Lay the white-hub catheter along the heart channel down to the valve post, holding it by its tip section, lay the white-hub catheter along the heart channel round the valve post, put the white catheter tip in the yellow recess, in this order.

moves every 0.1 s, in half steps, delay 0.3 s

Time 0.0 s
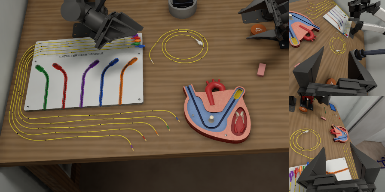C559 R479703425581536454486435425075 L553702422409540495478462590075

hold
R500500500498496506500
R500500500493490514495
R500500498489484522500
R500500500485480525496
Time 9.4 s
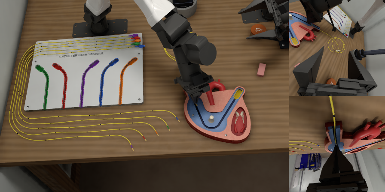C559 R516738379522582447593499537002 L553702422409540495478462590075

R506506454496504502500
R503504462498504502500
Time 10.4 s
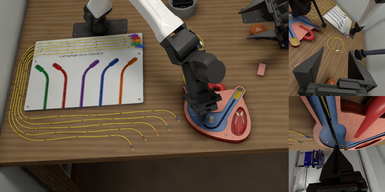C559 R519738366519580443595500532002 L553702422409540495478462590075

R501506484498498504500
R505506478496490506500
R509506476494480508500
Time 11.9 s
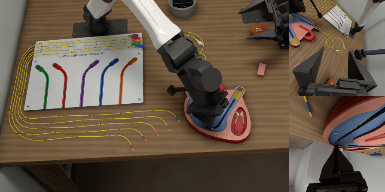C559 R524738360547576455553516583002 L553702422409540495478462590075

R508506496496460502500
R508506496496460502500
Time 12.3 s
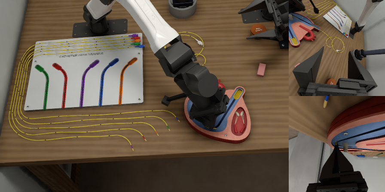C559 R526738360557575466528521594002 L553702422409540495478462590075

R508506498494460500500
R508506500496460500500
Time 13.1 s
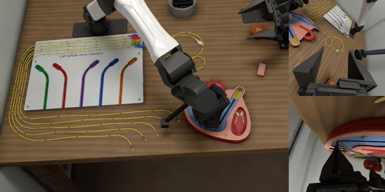C559 R529738361568573495476528593002 L553702422409540495478462590075

R515506519496460498500
R521506529498458498500
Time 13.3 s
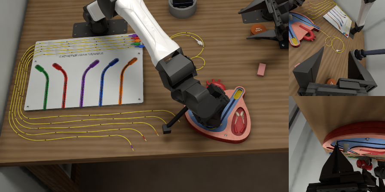C559 R530738362568573503464530588002 L553702422409540495478462590075

R525506535500462498500
R530504545500464500500
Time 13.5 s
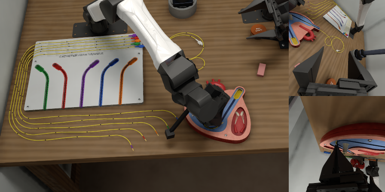C559 R532738364568573511452532582002 L553702422409540495478462590075

R532500553500470502500
R532496555500478502500
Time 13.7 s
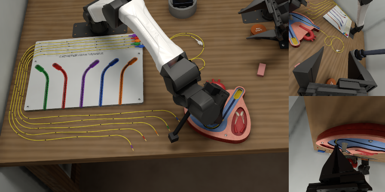C559 R533738366566573519442533575002 L553702422409540495478462590075

R534500553500484502500
R532498549498490502500
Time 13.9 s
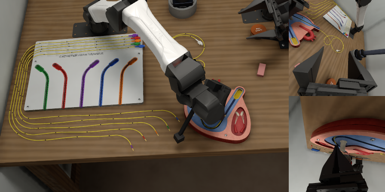C559 R536737370563573525435533568002 L553702422409540495478462590075

R528492547498494502500
R526494547498496504500
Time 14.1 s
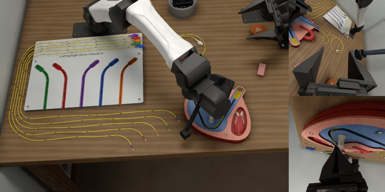C559 R539738375561574528431533565002 L553702422409540495478462590075

R523494539
R517492531498498502500
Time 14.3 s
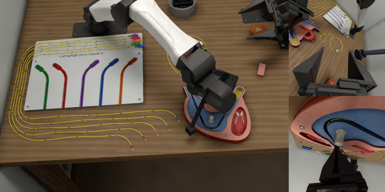C559 R542738378561574528430533563002 L553702422409540495478462590075

R509494520
R505494516498500502500
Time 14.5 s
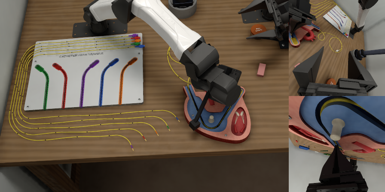C559 R544738382560575528429533562002 L553702422409540495478462590075

R504492512
R504494512
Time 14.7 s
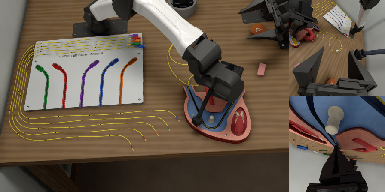C559 R545738383559575528429533562002 L553702422409540495478462590075

hold
R502492508
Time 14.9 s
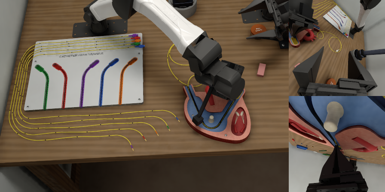C559 R546738384559576527429533562002 L553702422409540495478462590075

hold
hold
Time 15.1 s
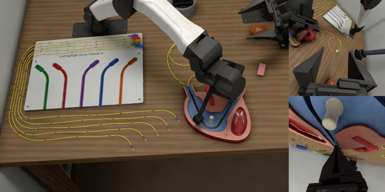C559 R546738384559576528429533562002 L553702422409540495478462590075

R504486510
R508482512502500498500
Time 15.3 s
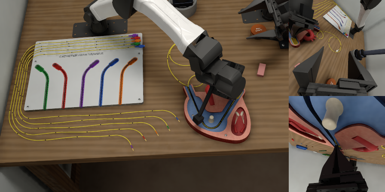C559 R546738384559576528429533562002 L553702422409540495478462590075

R509482516500500502500
R511486518498500508500
R511500520495500516500
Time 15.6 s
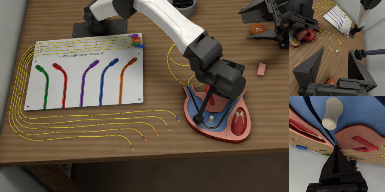C559 R546738384559576528428533562002 L553702422409540495478462590075

R509516518493498524500
R506526512489498526500
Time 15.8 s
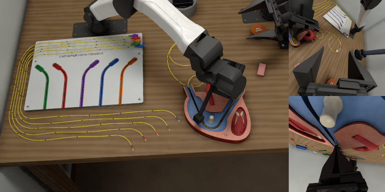C559 R547738385558577527428532562002 L553702422409540495478462590075

R502526510489500522500
R500522508491502518500
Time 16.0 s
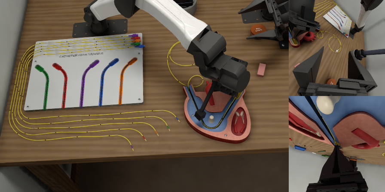C559 R548737387554580525426530561002 L553702422409540495478462590075

R500518506494500512500
R500514506496500508500
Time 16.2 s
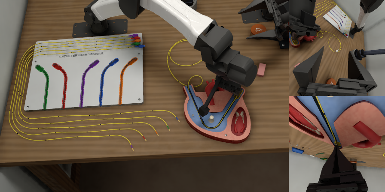C559 R548738387547585522424527559002 L553702422409540495478462590075

R500512506498500506500
hold
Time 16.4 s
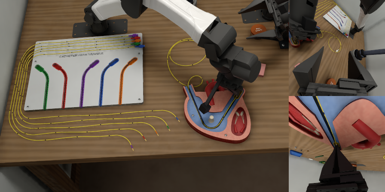C559 R548739387543588518423526558002 L553702422409540495478462590075

R500512506502500504500
hold
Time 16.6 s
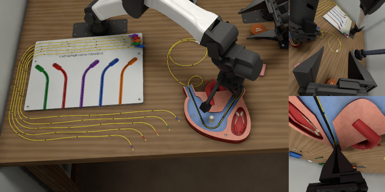C559 R548739387542589517423526558002 L553702422409540495478462590075

hold
hold
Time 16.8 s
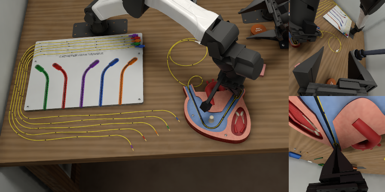C559 R548739388542589516422526558002 L553702422409540495478462590075

R502508504502500502510
R502510504502500502507
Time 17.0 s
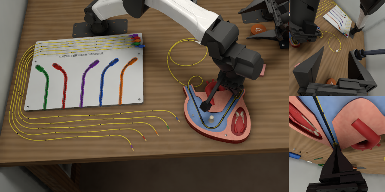C559 R548739388541590517422525558002 L553702422409540495478462590075

R498508506
R496494502500500502500
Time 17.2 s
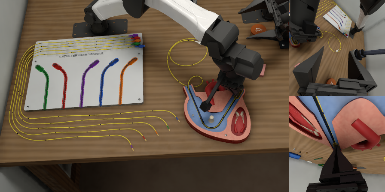C559 R548739387542589516422526557006 L553702422409540495478462590075

R492480498500502502511
R486464499500508502500
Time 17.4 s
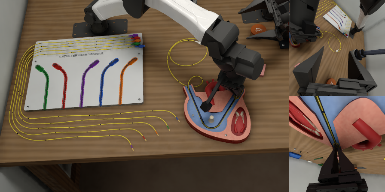C559 R548739387542589516422526558006 L553702422409540495478462590075

R480448501500516502533
R472426499498528498500
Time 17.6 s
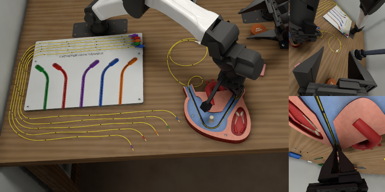C559 R548739387542589516423526558006 L553702422409540495478462590075

R462402499494540496540
R442380500492548498540
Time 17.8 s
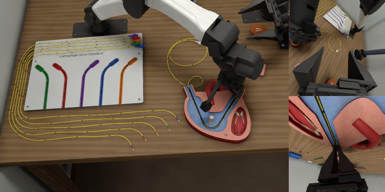C559 R548739387542589516423525559006 L553702422409540495478462590075

R416362503492552498540
R382346508492554498540
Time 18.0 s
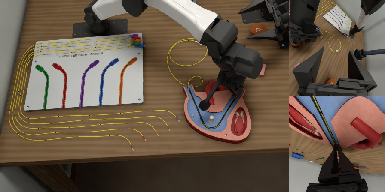C559 R547738387544589512429527565006 L553702422409540495478462590075

R339342520496556504540
R347392518498544502536
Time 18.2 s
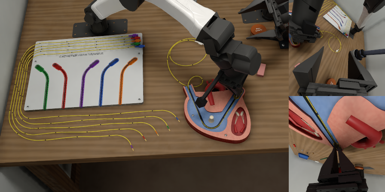C559 R547737385549587505437532571016 L553702422409540495478462590075

R361474527506532508500
R373526533513526515500
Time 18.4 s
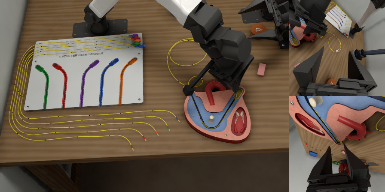C559 R534718386552585492452537579056 L553702422409540495478462590075

R383528530512522510500
R401502520504516502500
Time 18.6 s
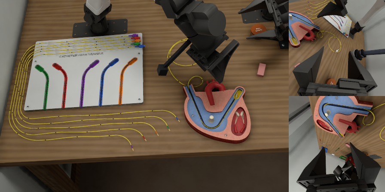C559 R521709387552584484462540583075 L553702422409540495478462590075

R421482513498510498500
R450478508496506496500
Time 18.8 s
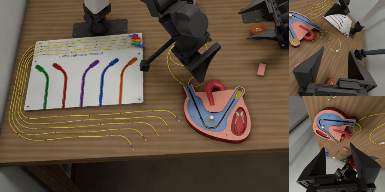C559 R510714390547587485466533588075 L553702422409540495478462590075

R466488507
R480498507
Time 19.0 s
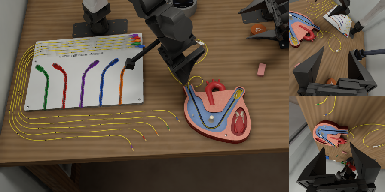C559 R502713391546587483470534589075 L553702422409540495478462590075

hold
R494500504500500500500
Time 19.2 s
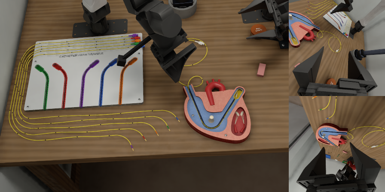C559 R499712391547586481471535589075 L553702422409540495478462590075

hold
hold
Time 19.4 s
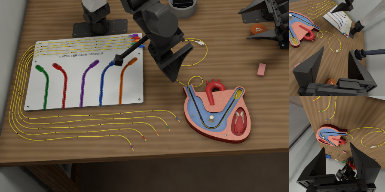C559 R498712391547586481471535589075 L553702422409540495478462590075

R496498504
hold
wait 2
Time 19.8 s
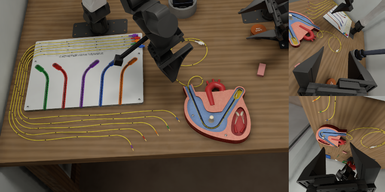C559 R498712391547586481471535589075 L553702422409540495478462590075

hold
hold
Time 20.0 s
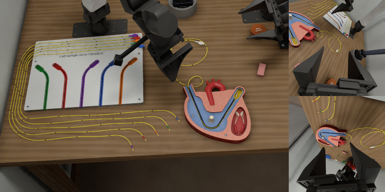C559 R498712392547587482471535589075 L553702422409540495478462590075

hold
hold
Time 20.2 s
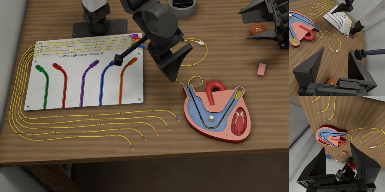C559 R498712392547587482471535589075 L553702422409540495478462590075

hold
hold
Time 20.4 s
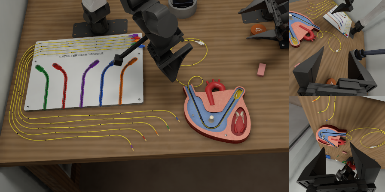C559 R498712392547587482471535589075 L553702422409540495478462590075

hold
hold
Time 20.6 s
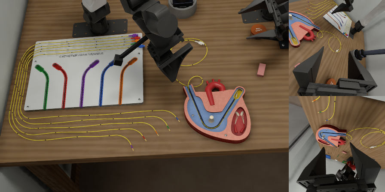C559 R498712392547587482471535589075 L553702422409540495478462590075

done
